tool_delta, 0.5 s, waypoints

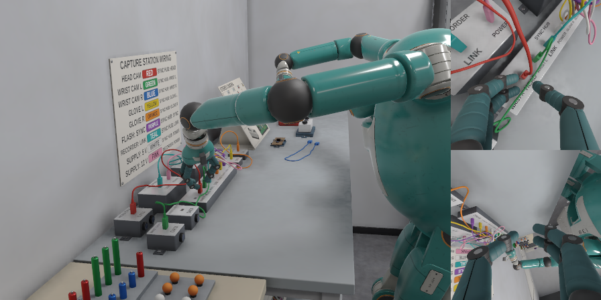R 205 270 1669, -7 67 -74, 92 -24 -30, 23, tips 0 -21 145, 12 19 147, -12 19 147. L -82 399 1280, 1 87 50, 92 -20 34, 20, tips 0 19 145, 12 -20 146, -12 -17 146. Base. Camera 1275, -1 24 97, 100 3 0

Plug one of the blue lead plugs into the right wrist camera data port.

R501500501500500500499t500501499i500500500m500500500 L478528431496493465501t500500500i500501500m500498500
